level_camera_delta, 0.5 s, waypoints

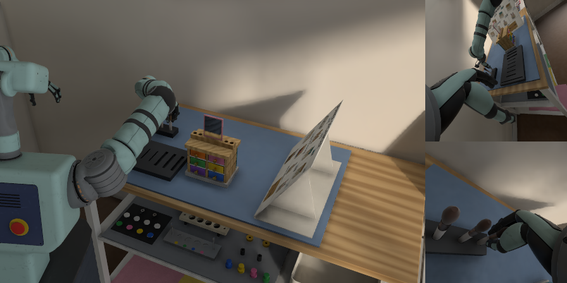R -151 939 1482, 0 100 0, 82 0 58, 5, tips 13 29 105, 20 48 106, 6 45 105. L -572 782 1340, 9 100 1, -98 9 -18, 69, tips 12 1 105, 18 -80 105, 3 -80 105. Base. Camera 1799, 1 58 82, 100 -2 0

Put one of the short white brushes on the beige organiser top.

R501494500500500500495t502512497i498492497m499496497 L500500500500500500499t500500500i500500500m501501499 B500500500
